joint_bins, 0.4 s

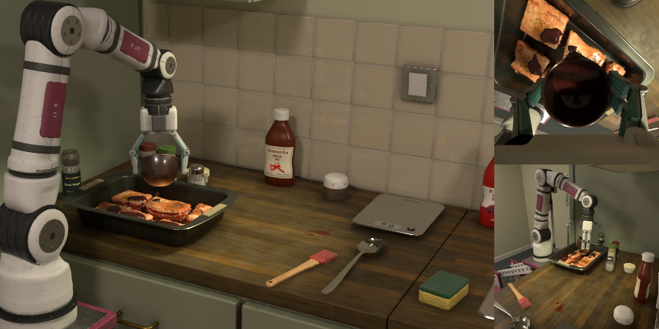R joints 5 8 2 110 -4 67 144, 717 -38 122, -8 -6 -100, 57 -82 0, 98. Torso joints 323. Camera -805 -1067 754, 84 44 -32, 47 -88 1

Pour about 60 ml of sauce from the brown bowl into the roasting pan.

136 129 121 127 125 132 114 178 128
